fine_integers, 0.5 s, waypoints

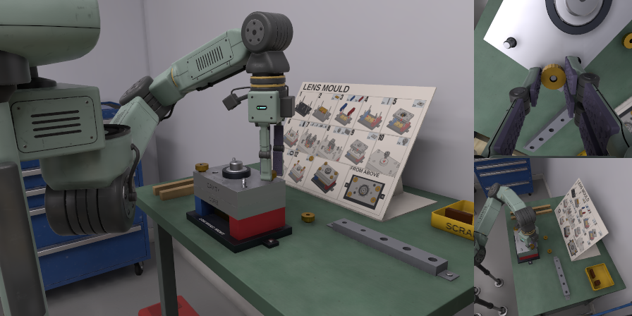R 538 -49 985, 0 0 -100, 82 57 0, 26. Base. Camera 76 -605 1188, 56 79 -24, 81 -58 -4
53824,-4938,98467,-14504,-27805,-41,2611,0,0,0

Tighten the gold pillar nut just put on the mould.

53921,-4999,98456,-14173,-27966,-48,4111,0,14,0
